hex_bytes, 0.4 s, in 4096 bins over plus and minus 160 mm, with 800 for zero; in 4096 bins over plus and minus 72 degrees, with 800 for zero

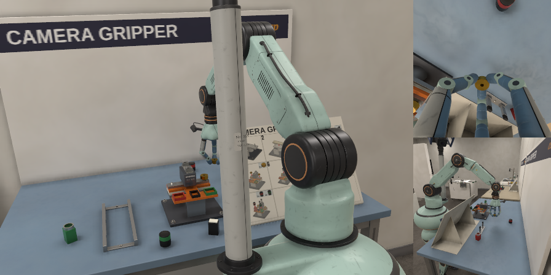R 10 480 1243, 0 100 0, 90 0 44, 19, tips 0 -17 146, 14 9 146, -16 9 147. Base. Camera 574, -1 30 95, 100 4 0

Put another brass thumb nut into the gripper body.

6444855627F97F580FF8D80080080080D7FA80680E804801800800800
